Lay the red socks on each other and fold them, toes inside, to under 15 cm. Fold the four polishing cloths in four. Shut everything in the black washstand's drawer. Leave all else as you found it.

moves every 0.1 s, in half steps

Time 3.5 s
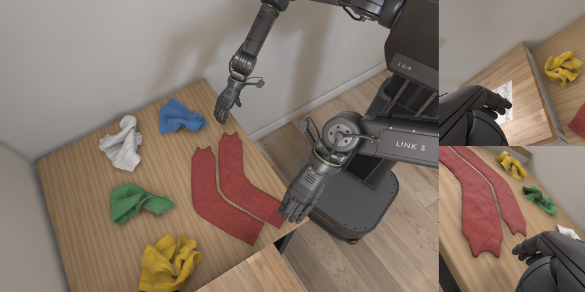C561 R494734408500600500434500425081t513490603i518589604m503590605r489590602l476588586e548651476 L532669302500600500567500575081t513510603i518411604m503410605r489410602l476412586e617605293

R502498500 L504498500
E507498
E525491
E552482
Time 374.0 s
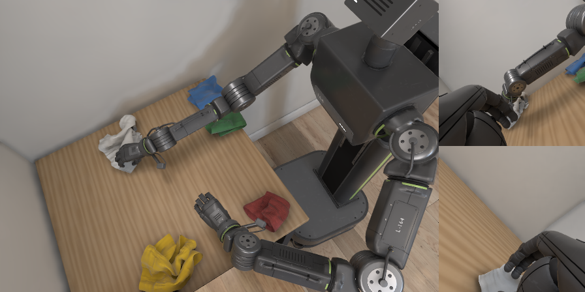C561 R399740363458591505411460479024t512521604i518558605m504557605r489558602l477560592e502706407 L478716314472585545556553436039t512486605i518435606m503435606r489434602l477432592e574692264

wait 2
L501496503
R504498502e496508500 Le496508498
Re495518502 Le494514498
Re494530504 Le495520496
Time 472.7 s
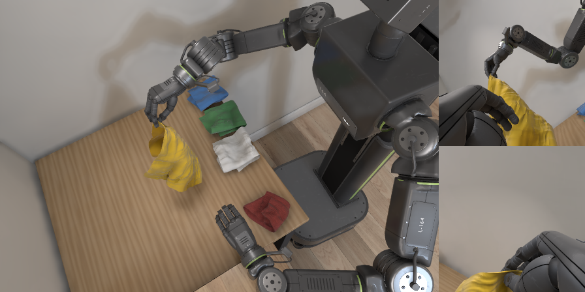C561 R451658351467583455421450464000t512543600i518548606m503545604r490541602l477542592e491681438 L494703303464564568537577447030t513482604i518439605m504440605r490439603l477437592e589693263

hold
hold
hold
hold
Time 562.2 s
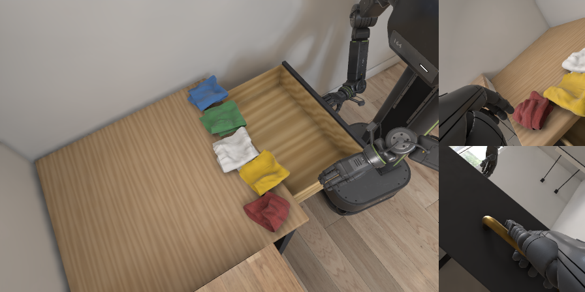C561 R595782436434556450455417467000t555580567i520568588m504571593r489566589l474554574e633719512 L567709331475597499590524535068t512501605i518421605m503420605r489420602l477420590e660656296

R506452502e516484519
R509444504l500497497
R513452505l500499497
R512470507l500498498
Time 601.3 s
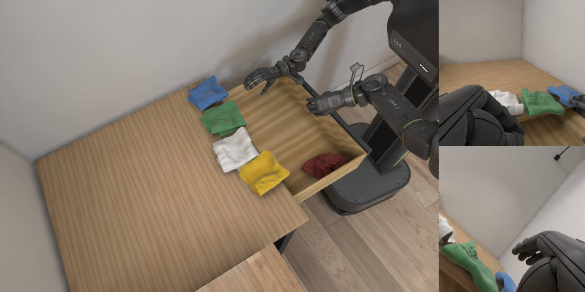C561 R517734434433567467440426470081t513490603i518589604m504589605r490590602l477587586e604712516 L559705398460573555587511549000t512465604i518457606m503459605r490458602l477456592e614653316

R488498508500502500500e496496498 L463468543518502514500
R490498509 L463470543518502514500t501496499e483538519
R490498509 L463470543518502514500e483542519
R487498510500502500500 L464470546518504514500e485548522
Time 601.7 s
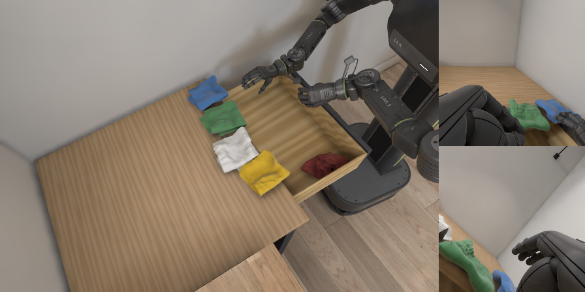C561 R515734436433567467440426471081t513490603i518589604m504589605r490590602l477587586e604711516 L553700405456565562587512549000t512465604i518457606m503459605r490458602l477456592e612658319

R487500510 L465470542516502513500e485544520
R491498507500502500500 L474478531511502511500e489532515
Le494520508
L496494505503500503500
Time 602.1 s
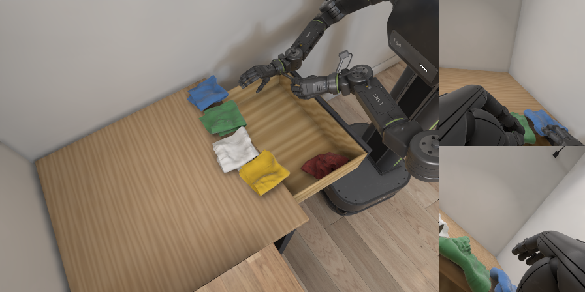C561 R513734437433567468439426471081t513490603i518589604m504589605r490590602l477587586e603711516 L547697411453558567586514548000t512465604i518457606m503459605r490458602l477456592e610664322

L502496501
Lt500497499
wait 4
R505496498
hold
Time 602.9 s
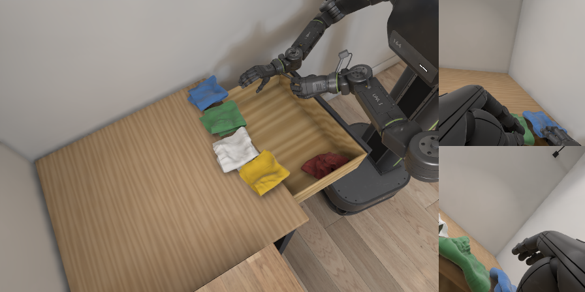C561 R513734437433567468439426471081t513490603i518589604m504589605r490590602l477587586e603711516 L547696411453557567586514549000t512465604i518457606m503459605r490458602l477456592e609664322

hold
R503498499
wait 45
Lt501497499i499502499
Lt500505501i500493502m500495502r500499500
Lt500520503i501478503m499482504r499488503l498495501
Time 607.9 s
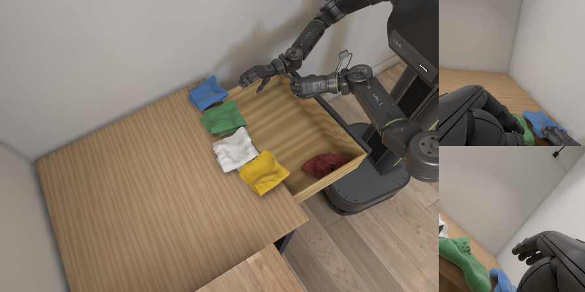C561 R514734437433567468439426471081t513490603i518589604m504589605r490590602l477587586e603711516 L547696411453557567586514549000t512465604i518456606m503458605r490457602l477456592e609664322

Lt499534501i501463500m499465503r499474504l497486502
Lt501538498i499463497m500460499r499464502l497469499
Lt501529496r501467498l501464495
Lr501479497l502472493
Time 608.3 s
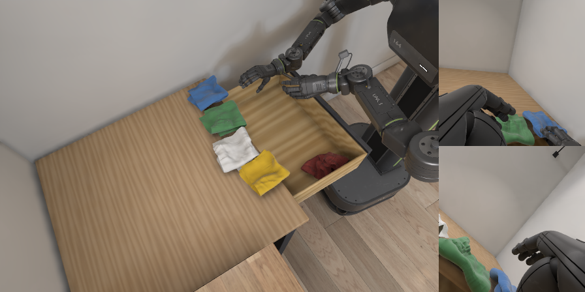C561 R514734437433567468439426471081t513490603i518589604m504589605r490590602l477587586e603711516 L547696411453557567586514549071t513503605i518420607m503418607r489423606l473428593e609664322

Lt500508498i500491497m501492498l503487495
Lr500493498l502494496
L507502494498500499500t500499501i500497499m500500499r500498498l501497499
L519518475488502493500m500502500
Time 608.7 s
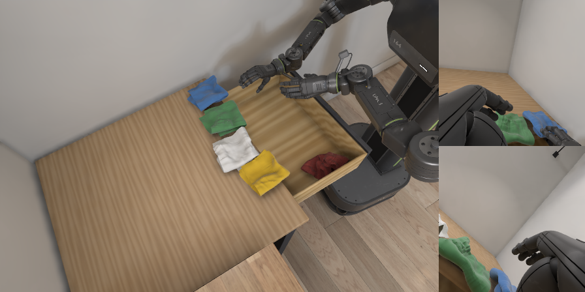C561 R514734437433567468439426471081t513490603i518589604m504589605r490590602l477587586e603711516 L547696411453557567586514549081t513510603i517415605m504411605r489412603l477415587e610664322

L533534453478504486500t500495501i500501500m500503500r500502500l500501500
L544546436469504481500t500494502i500499500m500501501r500503500e532470464
L551550430466504477500t500489502i500501500m500502500r500505500l500503502e533460462
L551552428464504477500t500497500m500505500r500505500l500500501e532458465
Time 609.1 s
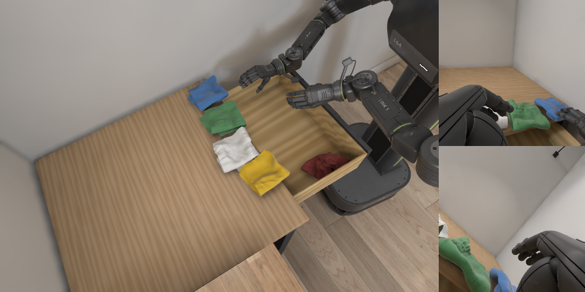C561 R513734437433567468439426471081t513490603i518589604m504589605r490590602l477587586e603711516 L552702404458568561588513545077t513505605i517417606m503413605r489414602l477416587e614661317

L551554428464504477500t500497499r500505500l500504502e529462471
L550554427464504477500i501498499m500505500r500504500l500503501
L549558429464504477500t499498499i501500498m500505500r500504500l500504502
L546566437463506478500t499498500i500496499m500501500r500502500l499500500
